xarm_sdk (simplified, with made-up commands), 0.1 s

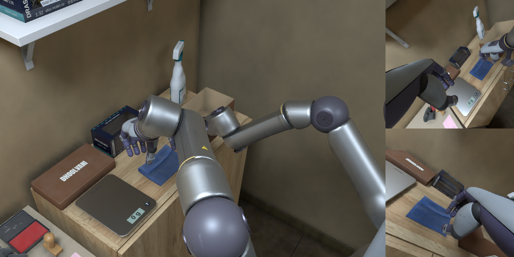R 641 108 104, 14 7 -99, 90 40 16, 27, tips 16 30 136, 24 73 138, 5 73 138, -14 74 134. L 471 293 307, 1 0 -100, -99 -11 -1, 27, tips 17 -30 137, 24 -73 138, 5 -74 138, -14 -73 134. Camera -213 522 1007, 67 -36 -65, -45 -89 3
right.set_servo_cartesian([640.6, 108.0, 104.0, 170.9, -0.3, 113.9])
right.set_gripper_position(215)
right.move_thumb(16.3, 30.0, 136.5)
right.move_index(24.4, 73.1, 137.7)
right.move_middle(5.5, 73.4, 137.8)
right.move_ring(-13.8, 74.0, 134.1)
left.set_servo_cartesian([471.5, 292.9, 306.7, -179.4, -0.2, -83.9])
left.set_gripper_position(216)
left.move_thumb(16.6, -29.9, 136.8)
left.move_index(24.4, -72.6, 138.0)
left.move_middle(5.5, -73.6, 137.6)
left.move_ring(-13.8, -73.5, 134.0)

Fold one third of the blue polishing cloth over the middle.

right.set_servo_cartesian([640.4, 121.6, 69.0, 170.4, -0.5, 114.4])
right.set_gripper_position(216)
right.move_thumb(16.1, 29.2, 137.2)
right.move_index(24.0, 73.3, 137.8)
right.move_middle(5.5, 73.7, 137.8)
right.move_ring(-13.4, 74.0, 134.1)
left.set_servo_cartesian([471.8, 293.0, 306.6, -179.5, -0.2, -83.8])
left.set_gripper_position(217)
left.move_thumb(16.5, -29.9, 136.8)
left.move_index(24.5, -72.6, 138.0)
left.move_middle(5.5, -73.7, 137.5)
left.move_ring(-13.7, -73.5, 133.9)
